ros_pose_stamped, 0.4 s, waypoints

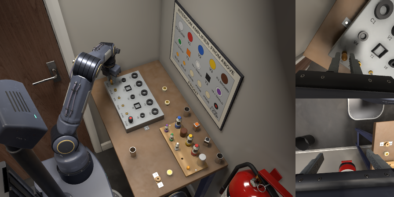R 329 -300 222, 0 0 -100, -3 100 0, 110. L 368 529 76, 0 0 -100, 58 -82 0, 23. Camera 166 -464 1224, 23 56 -80, 92 -39 0
right_pose: {position: {x: 0.3294, y: -0.2997, z: 0.2220}, orientation: {x: -0.014, y: 1.000, z: 0.002, w: 0.003}}
right_gripper: {position: 0.1100}
left_pose: {position: {x: 0.3683, y: 0.5286, z: 0.0764}, orientation: {x: 0.953, y: 0.304, z: -0.001, w: 0.002}}
left_gripper: {position: 0.0234}

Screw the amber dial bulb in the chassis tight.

right_pose: {position: {x: 0.3295, y: -0.2997, z: 0.2220}, orientation: {x: -0.014, y: 1.000, z: 0.002, w: 0.002}}
left_pose: {position: {x: 0.3676, y: 0.5281, z: 0.0756}, orientation: {x: 0.953, y: 0.303, z: -0.001, w: 0.002}}
left_gripper: {position: 0.0154}
